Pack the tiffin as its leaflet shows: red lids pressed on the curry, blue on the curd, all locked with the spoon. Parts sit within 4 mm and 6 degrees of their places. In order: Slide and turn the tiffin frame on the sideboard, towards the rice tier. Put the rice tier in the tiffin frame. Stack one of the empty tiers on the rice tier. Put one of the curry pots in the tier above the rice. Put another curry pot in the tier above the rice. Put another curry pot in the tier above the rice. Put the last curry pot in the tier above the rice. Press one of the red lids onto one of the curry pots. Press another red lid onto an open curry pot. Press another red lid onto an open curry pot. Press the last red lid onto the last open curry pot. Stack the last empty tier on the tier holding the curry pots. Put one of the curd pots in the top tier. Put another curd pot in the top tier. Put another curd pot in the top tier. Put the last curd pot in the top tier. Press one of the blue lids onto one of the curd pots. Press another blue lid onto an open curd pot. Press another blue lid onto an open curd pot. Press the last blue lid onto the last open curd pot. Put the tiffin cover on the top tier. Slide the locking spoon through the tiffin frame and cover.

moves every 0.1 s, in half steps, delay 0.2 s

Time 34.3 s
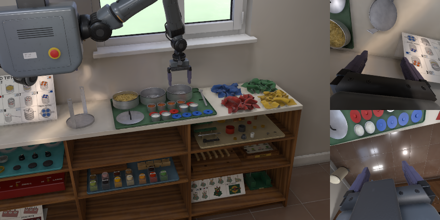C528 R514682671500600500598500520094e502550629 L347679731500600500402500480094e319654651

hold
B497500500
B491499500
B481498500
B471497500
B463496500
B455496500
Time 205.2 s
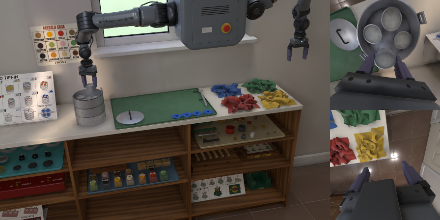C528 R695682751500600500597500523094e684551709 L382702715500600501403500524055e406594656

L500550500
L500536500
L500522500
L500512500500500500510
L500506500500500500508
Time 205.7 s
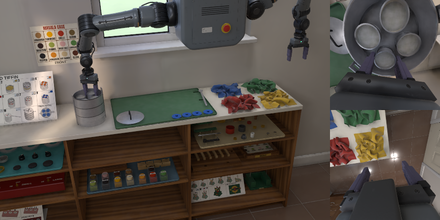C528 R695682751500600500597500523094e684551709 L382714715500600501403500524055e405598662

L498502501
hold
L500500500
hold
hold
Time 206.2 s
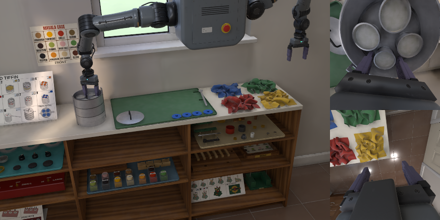C528 R695682751500600500597500523094e684551709 L382716715500600501403500524063e405598663

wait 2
L500488500
L500472500
L499448498
L503432500
L517432499500502500500
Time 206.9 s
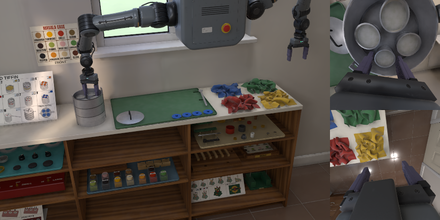C528 R695682751500600500597500523094e684551709 L382713715500600501403500524063e405597661

L537444495
L565464494499504498500
L589484492499506498469
L602504492500508500500
L606518491500508500500
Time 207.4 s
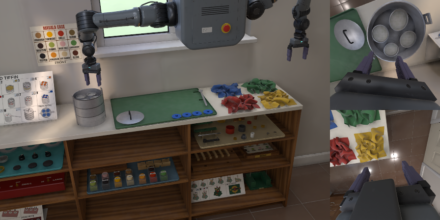C528 R694682751500600500597500523094e684551709 L390697714500600501403500526063e406591652

L605526492499508498500
L602532492499508498500
L600536490500508500500
L600536490502508499500
L600534490502508499500
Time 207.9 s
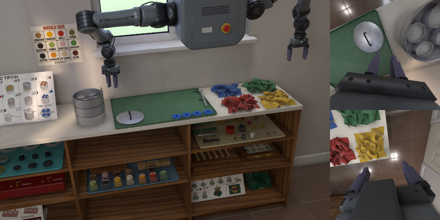C528 R695682751500600500597500523094e684551709 L418702711500600500406500533032e407591651

L599534491500508500500
L602536492499508498500e494536562
L602536492499506498500
L597532493500506500500
L600536490500508500500
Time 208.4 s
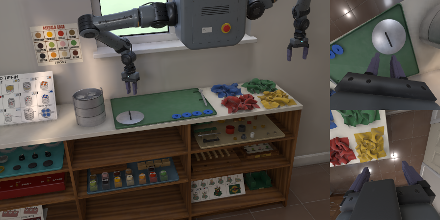C528 R695682751500600500597500523094e684551709 L447712708500600500409500540032e405599663

L602536492500508500500
L600534490500508500500
L600534490500508500500
L600534490500508500500e554576591
L602534492499508498500e567574588
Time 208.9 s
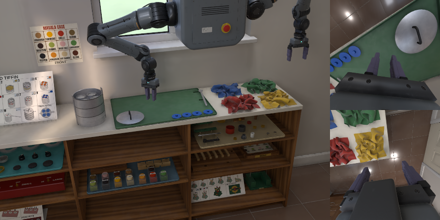C528 R695682751500600500597500523094e684551709 L474721706500600500412500547032e410616686

L597536493500508500500e576576577
L589536492500506500500e577570559
L576534492500506500500e568558542
L549530496
L522524498500502500500
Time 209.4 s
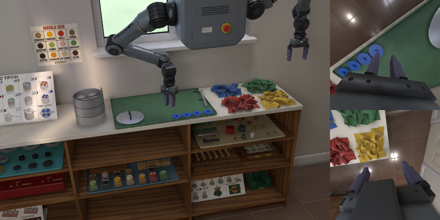C528 R695682751500600500597500523094e684551709 L501731703500600500415500553032e429637707

L504514499
hold
hold
hold
L500508500
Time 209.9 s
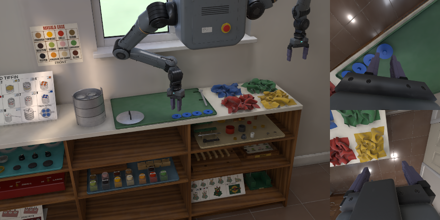C528 R695682751500600500597500523094e684551709 L508737703500600500416500555032e436643710

L500520500
L500534500
L500542500500502500500
L502536499
L500524500500500500468
